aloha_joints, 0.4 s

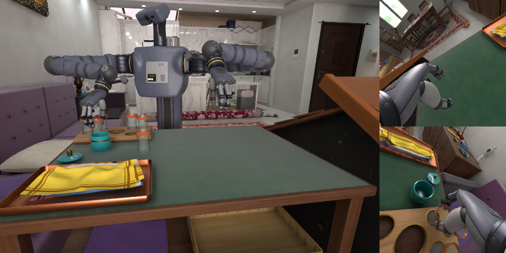R joints 88 41 -97 125 47 -91 101, 489 -138 80, 0 0 -100, 96 -26 0, 37, tips 15 19 124, 24 70 125, 6 71 125, -10 43 56, -22 42 51. L joints 94 76 -86 127 59 -90 80, 474 352 168, 0 0 -100, -86 -50 0, 62, tips 15 -8 124, 24 -85 126, 6 -85 125, -10 -40 66, -22 -39 59. Torso joints 577. Base. Camera 1235 387 286, -95 -17 -26, -18 98 0
[1.636, 1.327, -1.497, 2.222, 1.026, -1.566, 1.394, 0.64, 0.015, -0.008, 0.124, 0.024, -0.085, 0.126, 0.006, -0.085, 0.125, -0.010, -0.040, 0.066, -0.022, -0.039, 0.059, 1.528, 0.723, -1.690, 2.176, 0.821, -1.584, 1.756, 0.38, 0.015, 0.019, 0.124, 0.024, 0.070, 0.125, 0.006, 0.071, 0.125, -0.010, 0.043, 0.056, -0.022, 0.042, 0.051, 0.577, 0.000, 0.000, 0.000]

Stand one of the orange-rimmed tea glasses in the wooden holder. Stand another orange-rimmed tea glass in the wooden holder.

[1.637, 1.327, -1.496, 2.222, 1.026, -1.567, 1.394, 0.65, 0.015, -0.008, 0.124, 0.024, -0.085, 0.126, 0.006, -0.086, 0.125, -0.010, -0.040, 0.066, -0.021, -0.039, 0.060, 1.527, 0.723, -1.690, 2.177, 0.821, -1.584, 1.757, 0.50, 0.015, 0.012, 0.124, 0.024, 0.079, 0.125, 0.006, 0.079, 0.125, -0.010, 0.042, 0.056, -0.021, 0.041, 0.052, 0.577, 0.000, 0.000, 0.000]
